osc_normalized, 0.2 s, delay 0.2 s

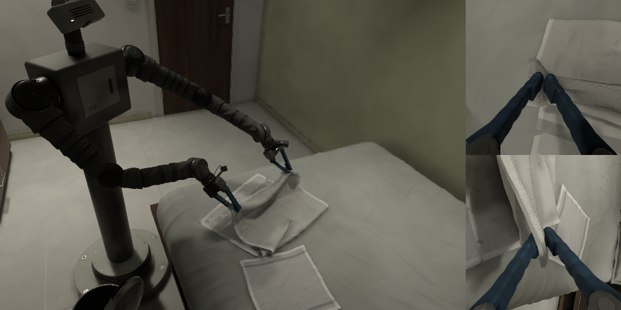R 669 117 731, 72 13 -68, 69 -8 72, 2. L 761 498 732, 59 21 -78, -13 -93 -35, 3. Camera 1096 -800 1717, -37 73 -57, 88 47 4

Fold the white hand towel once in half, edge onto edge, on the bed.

[-0.230, 0.042, -0.132, 0.000, 0.006, -0.017, 1.00, -0.227, 0.041, -0.135, -0.017, 0.096, 0.006, 0.92]
